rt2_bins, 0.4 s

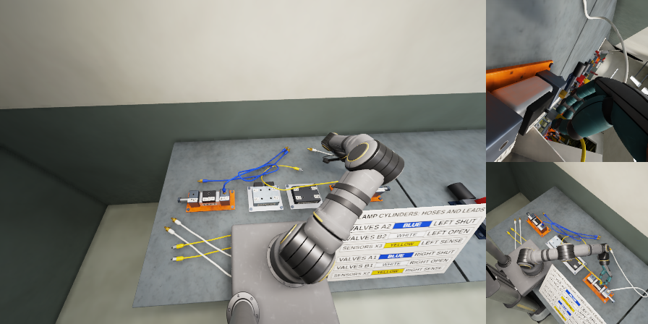R 322 -380 945, -89 -20 -40, 27 -96 -11, 8, tips 15 28 104, 20 49 105, 5 48 105. Base. Camera 13 154 1543, 59 -3 -81, -6 -100 0

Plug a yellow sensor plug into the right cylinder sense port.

0 128 128 123 128 128 128 255 128 128 128 128 128 128 128 128 128 128 128 128
